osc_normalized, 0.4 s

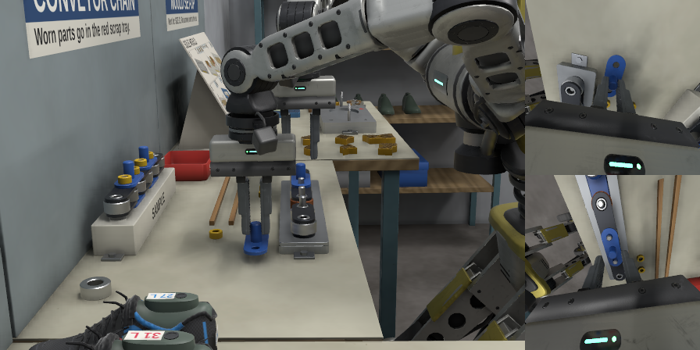R 352 99 96, 0 0 -100, 100 2 0, 32. L 413 311 41, 0 0 -100, 100 2 0, 15. Base. Camera 343 1154 326, 7 -97 -25, -100 -6 -3

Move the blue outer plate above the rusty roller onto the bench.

[0.000, 0.001, -0.113, 0.000, 0.000, 0.000, 0.42, -0.002, -0.013, -0.066, 0.000, 0.000, 0.027, 1.00, 0.000, 0.000, 0.000]
